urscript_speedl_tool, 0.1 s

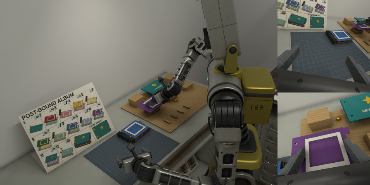R 13 891 1388, -55 65 53, 69 0 72, 92. L -105 847 900, -33 37 87, 94 0 35, 110. Base. Camera 973, -4 51 86, 100 8 0

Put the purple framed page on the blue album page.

speedl(in_tool([-0.001, -0.011, -0.004, 0.00, 0.00, 0.00]), a=5) # right
rq_move(75) # right
speedl(in_tool([0.000, 0.000, 0.000, 0.00, 0.00, 0.00]), a=5) # left
rq_move(0) # left
set_base([0.000, 0.000, 0.00])
